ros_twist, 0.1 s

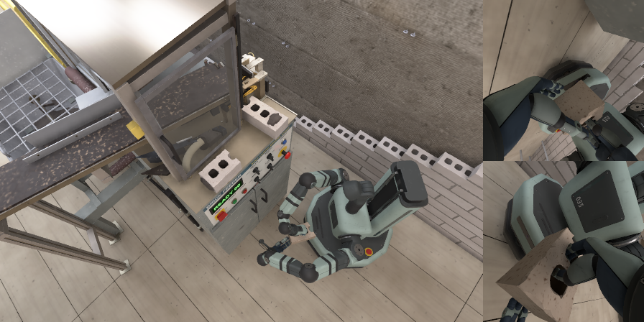R 323 85 349, -4 14 -99, -97 -26 0, 13, tips 14 26 104, 20 52 105, 6 52 105, -8 36 47. L 398 113 333, -80 -57 19, 16 11 98, 81, tips 13 10 103, 18 -89 104, 3 -89 105, -11 -90 102. Camera 523 471 2043, 7 -46 -88, -100 1 -9

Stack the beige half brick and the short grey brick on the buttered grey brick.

right_twist: {linear: {x: 0.000, y: 0.000, z: 0.000}, angular: {x: 0.00, y: 0.00, z: 0.00}}
right_gripper: {position: 0.000}
right_thumb: {thumb_x: 0.000, thumb_y: 0.000, thumb_z: 0.000}
right_index: {index_x: 0.000, index_y: 0.000, index_z: 0.000}
right_middle: {middle_x: 0.000, middle_y: 0.000, middle_z: 0.000}
right_ring: {ring_x: 0.000, ring_y: 0.000, ring_z: 0.000}
left_twist: {linear: {x: -0.053, y: -0.034, z: -0.002}, angular: {x: 0.00, y: 0.00, z: 0.00}}
left_gripper: {position: 0.081}
left_thumb: {thumb_x: 0.000, thumb_y: 0.000, thumb_z: 0.000}
left_index: {index_x: 0.000, index_y: 0.000, index_z: 0.000}
left_middle: {middle_x: 0.000, middle_y: 0.000, middle_z: 0.000}
left_ring: {ring_x: 0.000, ring_y: 0.000, ring_z: 0.000}
